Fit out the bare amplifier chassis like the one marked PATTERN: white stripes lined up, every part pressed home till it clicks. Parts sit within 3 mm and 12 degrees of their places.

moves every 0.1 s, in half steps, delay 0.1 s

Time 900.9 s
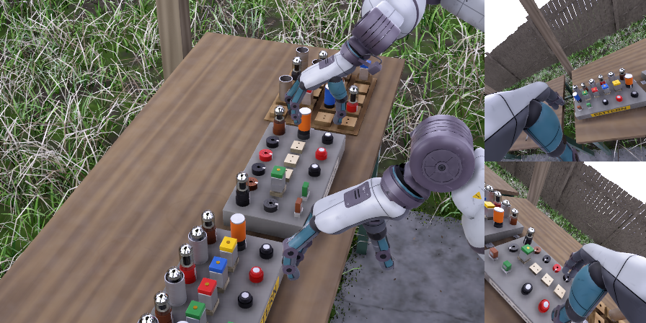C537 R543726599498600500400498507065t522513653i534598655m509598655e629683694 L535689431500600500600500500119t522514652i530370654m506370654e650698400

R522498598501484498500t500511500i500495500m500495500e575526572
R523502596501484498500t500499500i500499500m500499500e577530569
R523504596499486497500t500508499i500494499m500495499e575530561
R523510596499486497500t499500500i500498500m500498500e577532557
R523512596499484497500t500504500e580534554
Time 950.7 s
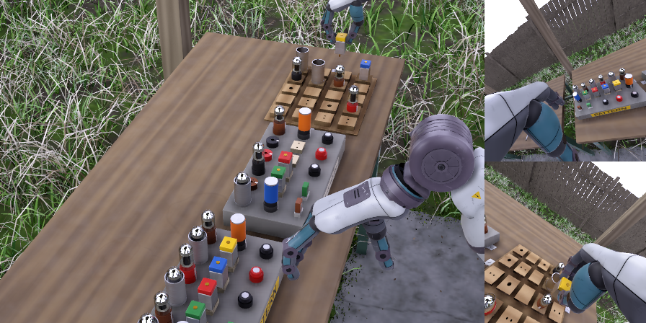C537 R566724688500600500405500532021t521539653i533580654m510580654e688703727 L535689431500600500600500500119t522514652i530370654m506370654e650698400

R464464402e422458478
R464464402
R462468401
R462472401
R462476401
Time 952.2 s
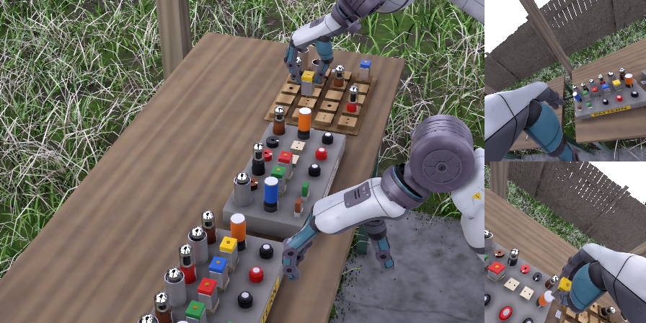C537 R535715610500600500405500532021t521539653i533580654m510580654e627681691 L535689431500600500600500500119t522514652i530370654m506370654e650698400

R480578448e465516469
R489578468
R497570486
R499558497
R502544501
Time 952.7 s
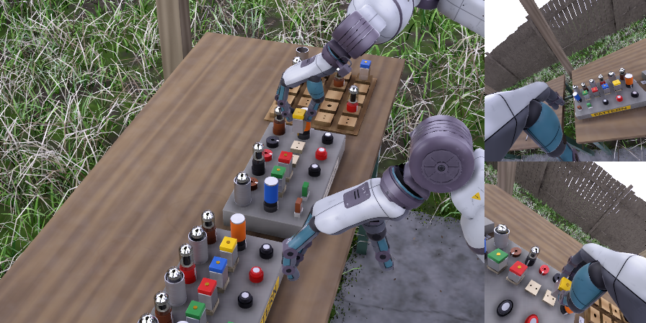C537 R531734599500600500405500532021t521539653i533580654m510580654e621686687 L535689431500600500600500500119t522514652i530370654m506370654e650698400

R502530501
R500514500
hold
hold
hold
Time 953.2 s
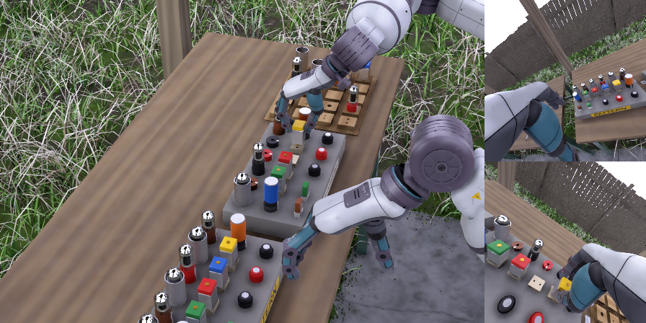C537 R531739600500600500405500532021t521539653i533580654m510580654e621688687 L535689431500600500600500500119t522514652i530370654m506370654e650698400

hold
R499500502
hold
R499504502
R499508502t504536485i498481494
R500512500
R500514500
hold
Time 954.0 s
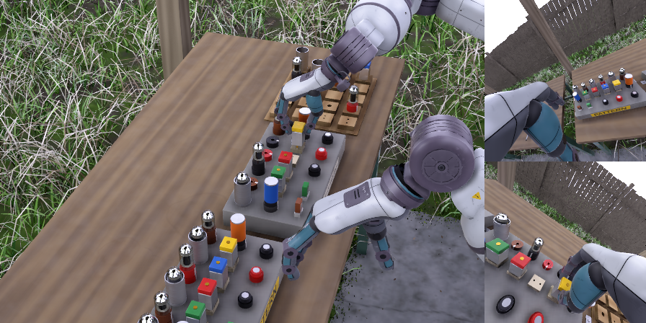C537 R531741600500600500405500532021t521539653i534580654m510580654e621689688 L535689431500600500600500500119t522514652i530370654m506370654e650698400

hold
Rt504535486m498482492
hold
R500502500
R501510498t504537484i497480493m499481491
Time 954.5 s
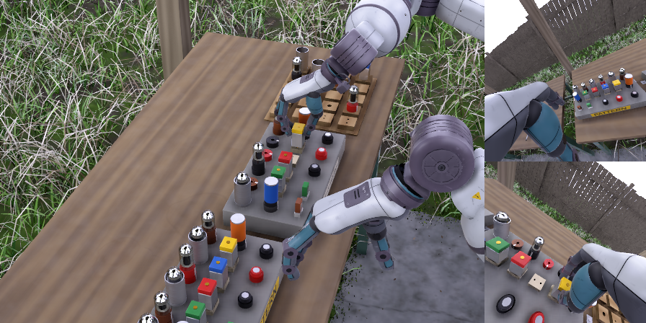C537 R531742600500600500405500532021t521539653i534580654m509580654e621690688 L535689431500600500600500500119t522514652i530370654m506370654e650698400

R501518498
R501524498
R501532498498500499500
R500538500t505538483m499481492
R500542500
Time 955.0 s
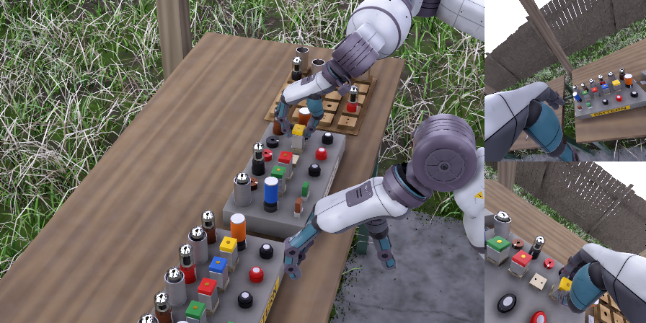C537 R531743599498600499405498532021t521539652i533580654m509580653e621691688 L536688431500600500600500500119t522514652i530370654m506370654e650698400

R500542500
hold
hold
R500516500e499494497
R500498500
R501494498
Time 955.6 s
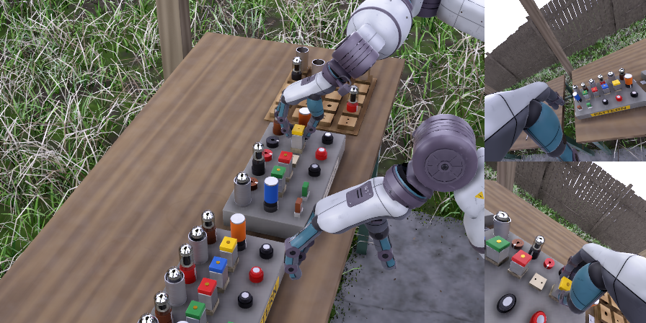C537 R531743600499600499405499532021t521539652i533580654m510581653e621690688 L535689431500600500600500500119t522514652i530370654m506370654e650698400

hold
hold
R501496498t504529489i498485495m498485494
R501498498t501510498i499495499m499495499
Rt500499500i500501500m501500500
Rm501500500
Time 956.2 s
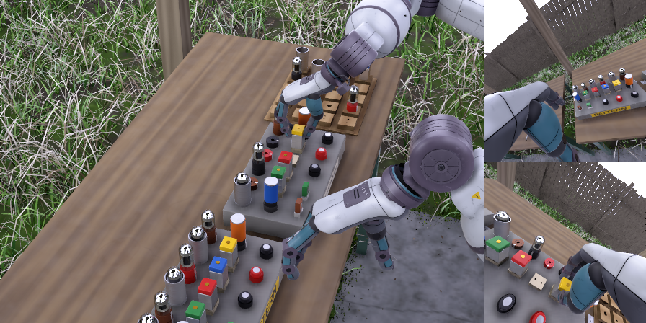C537 R531743600499600499405500532024t521537653i533582655m510582654e621690688 L535689431500600500600500500119t522514652i530370654m506370654e650698400

R502486501m500500499
R501468506t500500499i500500499m500500499
R505446522500502500500t500497500i500502500m500502500
R510436541500504500500t500491500i500507500m500507500
R515440568500508500500t500488501i500510501m499510501
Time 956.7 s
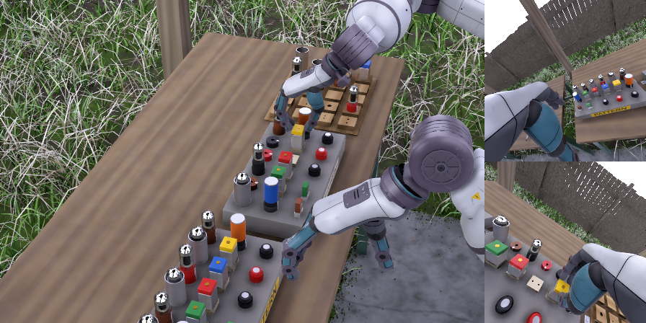C537 R532735602500600499405500532029t521535652i533584654m510584654e624687690 L535689431500600500600500500119t522514652i530370654m506370654e650698400

R518454589501510498500t500488501i500511500m499511500
R520470601501512498500t500492501e559496553
R522482605500512500500i500503500m500503500e562502552
R524492606500510500500e565512554
R524496606501510498500e563516551
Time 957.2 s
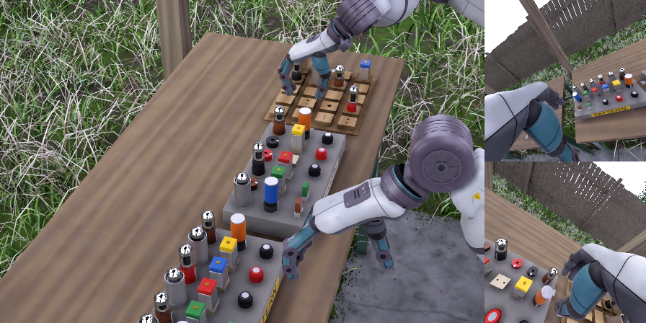C537 R537726627499600499409500541055t521521653i533596655m509596654e640687704 L535689431501600500600499500119t522514652i530370654m506370654e650699400

R521504607501512498500e562520548
R521508607501512498500e561520542
R522514605501512498500e564522542
R522516605502512501500e565526540
R522518605502510501500e563524534
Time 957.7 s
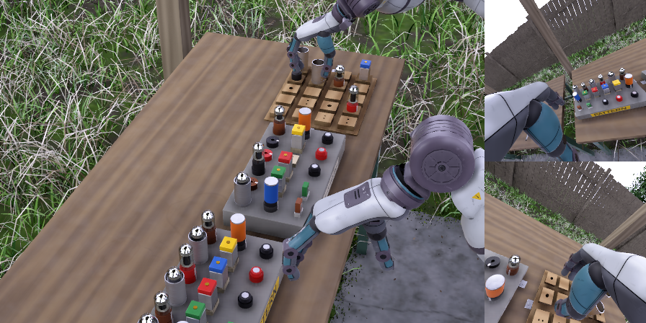C537 R544728654500600499414501550055t521521654i533596655m509596654e657693715 L535689431500600500600500500119t522514652i530370654m506370654e650698400

R523522604501510498500 Le500500500
R521526603501512498500
R521524600500512500500
R522534594500510500500
R517532583500508500500
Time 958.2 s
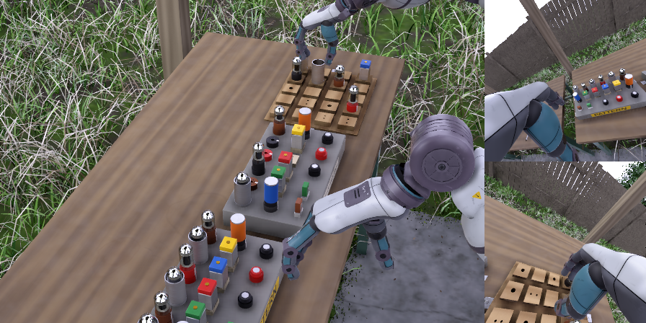C537 R550734681500600499419501559055t521521654i533596655m509596654e672699722 L535689431500600500600500500119t522514652i530370654m506370654e650698400

R512530564502506501500
R510528549502506501500
R507526530
R504520517
R500512507
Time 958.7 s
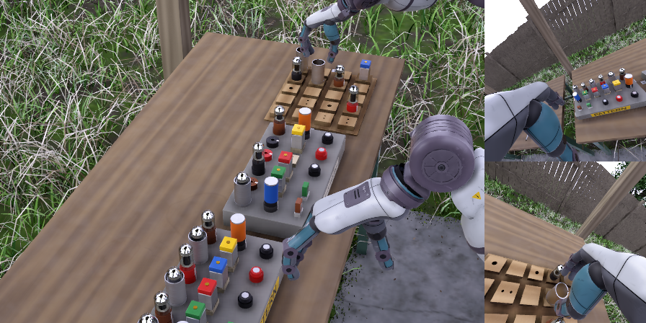C537 R553741695500600499422500562055t521521654i533596655m509596654e679703725 L535689431500600500600500500119t522514652i530370654m506370654e650698400

hold
hold
hold
R500518500t501505500i500496500m500497500
R500534500500502500500t501509500i500493500m500493500
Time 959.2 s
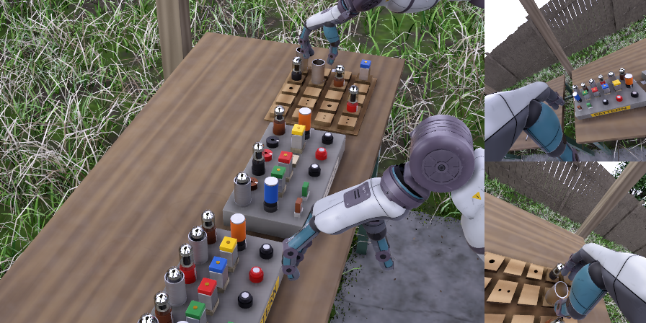C537 R553743696500600500422500562053t521522654i533595655m509595654e679704725 L535689431500600500600500500119t522514652i530370654m506370654e650698400

R500538500t500511500i500490500m500490500
R500528500t500510500i500490500m500489500
R500518500t500504500i500494500m500495500
R500510500t500500499i500499500m499500500
Rt501514496i499494498m499494498
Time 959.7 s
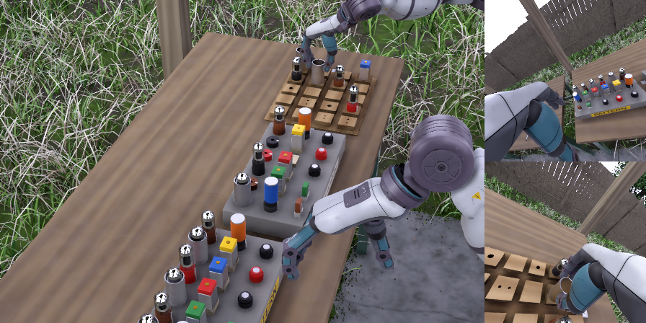C537 R553750696500600500422500563033t521531654i534585655m509585655e680705725 L535689431500600500600500500119t522514652i530370654m506370654e650698400

Rt503529491i499486496m499487495
Rt504533489i498483495m500484494
hold
Rt503533488i497483495m500484494
R500500500
R500490500t503531489i498483495m499485494
R499478497t503529490i498484496m499486495
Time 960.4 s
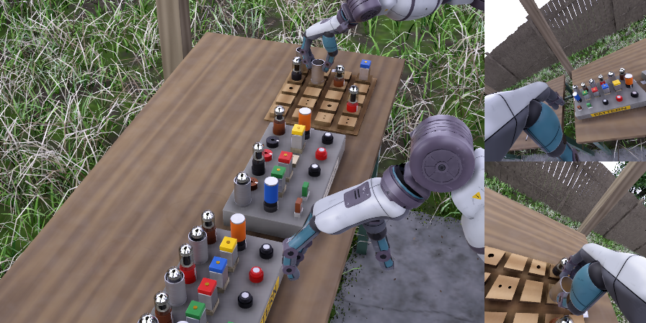C537 R553750696500600500422500563028t522535652i534584654m509584654e680705725 L535689431500600500600500500119t522514652i530370654m506370654e650698400

R494458487
R489444472t503527491i498485496m500487495
R478442444t502525492i498486496e454470483
R468448422t502524493m500488496e435466476
R464454410t502523493i498487496m500489496e427462469
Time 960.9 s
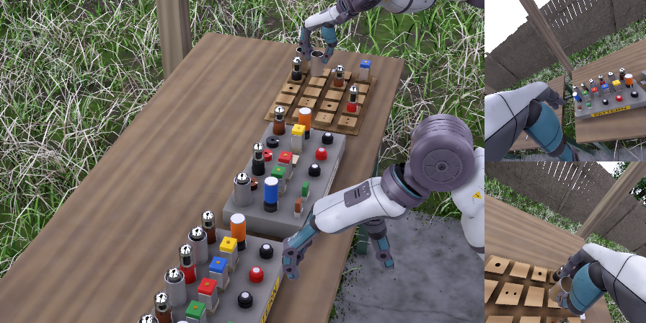C537 R550738688500600499422500563028t522535653i534584655m508584654e671700722 L535688431500600500600500500119t522514652i530370654m506370654e650698400

R464462407
R462464406t502523493
R463466404
R464472402
R462472401t502524492
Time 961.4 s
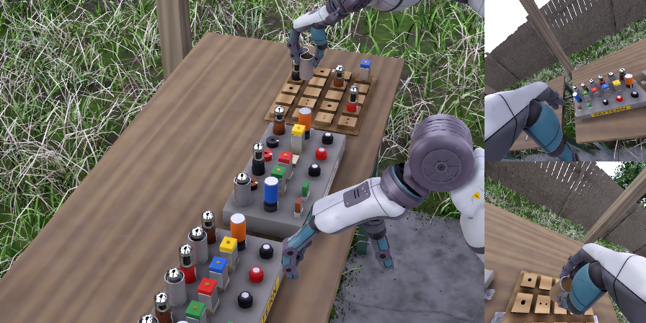C537 R540728663500600500422500563029t522535653i534584654m508584654e651692712 L535689431500600500600500500119t522514652i530370654m506370654e650699400

R461474403e428468449
R461476403e428464441
R463476404t502526492i498486496m500487495
R464480402
R461478400t502527491
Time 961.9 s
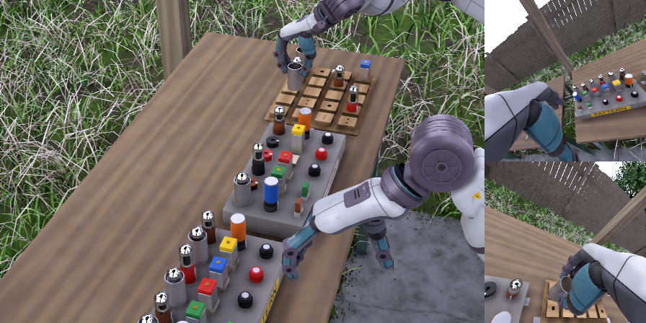C537 R530722638500600500422501563028t521535652i534584654m508584654e632684697 L535689431501600500600499500119t522514652i530370654m506370654e650698400

R461482400t502526492
R462482401e440472425
R462482401
R462484401
R462490401
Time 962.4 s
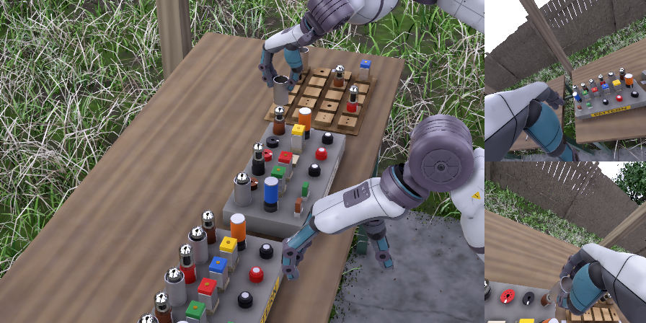C537 R519717612501600500422501563028t521535653i534584654m509584654e616678677 L535689431500600500600500500119t522514652i530370654m506370654e650698400

R461492400
R461494400t502525492i497486496m500488496
R465498408
R469504417
R476510433
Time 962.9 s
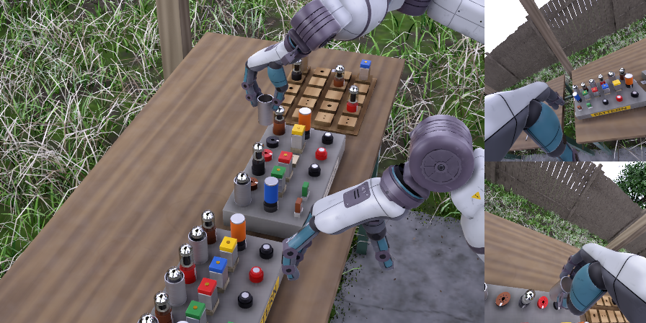C537 R509715587501600500422501563029t521535653i533584654m509584654e604676654 L535689431500600500600500500119t522514652i530370654m506370654e650698400

R482514449
R488518469
R493520484
hold
R498504499
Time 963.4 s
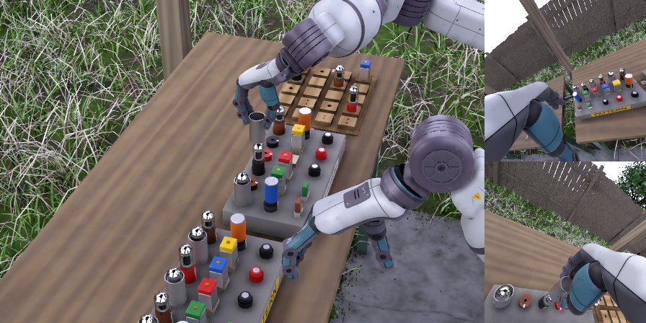C537 R505720577500600500422501563029t521535653i533584654m509584654e600678647 L535689431500600500600500500119t522514652i530370654m506370654e650698400

R500498500
hold
hold
hold
R504502500499500502500
R507506500498500503500
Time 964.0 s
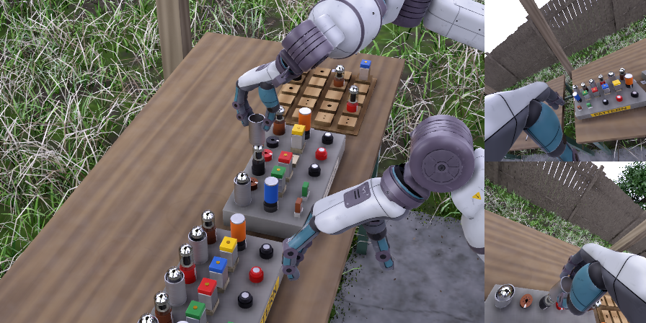C537 R505720577500600500422500563029t521535653i533584654m509584654e600678648 L535689431500600500600500500119t522514652i530370654m506370654e650698400

R506514501
R502522501
R500534500
R498546499
R500552500
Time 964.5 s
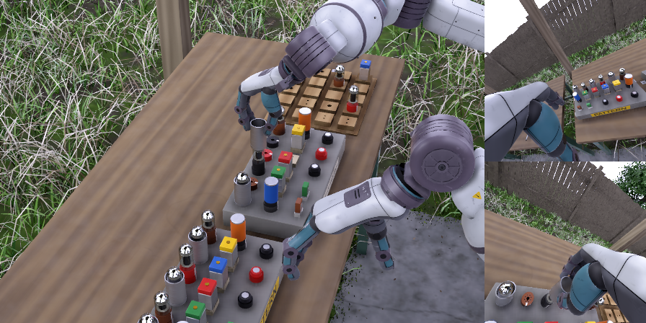C537 R506725577499600499422500563029t521535653i533584654m509584654e600681650 L535689431500600500600500500119t522514652i530370654m506370654e650698400

R500550500e499516506
R500542500
R500532500
R500522500
R500516500
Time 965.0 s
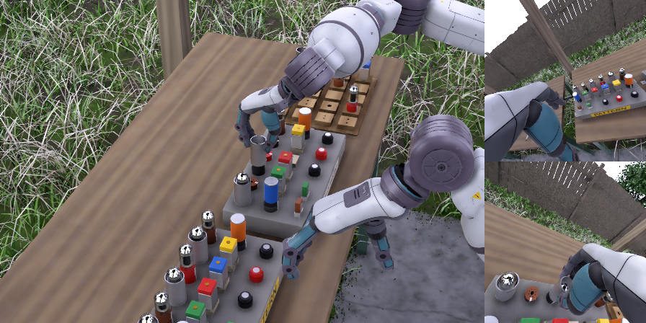C537 R506736577499600499422500563029t521535653i533584654m509584654e599685651 L535689431500600500600500500119t522514652i530370654m506370654e650698400

hold
hold
hold
hold
R500502500t503530490i498483495m500485494
R500504500503500499500t504535487i497480494m500483493
